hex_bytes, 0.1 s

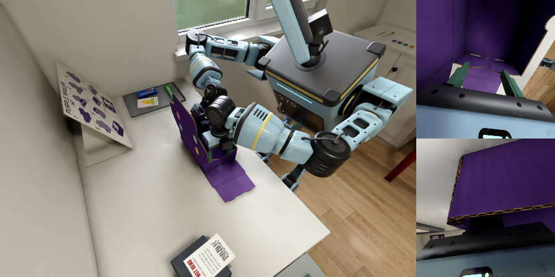R -83 670 678, -52 83 -22, 48 7 -87, 20. L 33 613 501, 1 100 0, 88 -1 47, 71. Base. Camera 1512, -1 72 69, 100 1 0

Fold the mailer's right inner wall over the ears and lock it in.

800800800800800800D088227FE7EF800800800578800800800
